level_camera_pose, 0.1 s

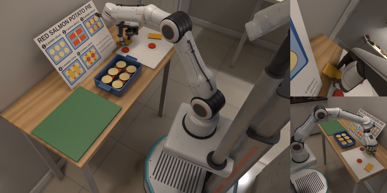R -92 875 1173, 2 100 0, 52 -2 86, 23, tips 21 35 176, 22 96 178, 9 62 98, -14 58 88, -30 57 79. Base. Camera 909, 2 77 63, 100 -3 0
R477719543502600500552498586023t500500500i500500500m500500500r500500500l500500500 B500500500

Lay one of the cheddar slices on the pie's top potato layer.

R476719544502600501551498586024t501498500i500503500m500500503r500500502l500500502
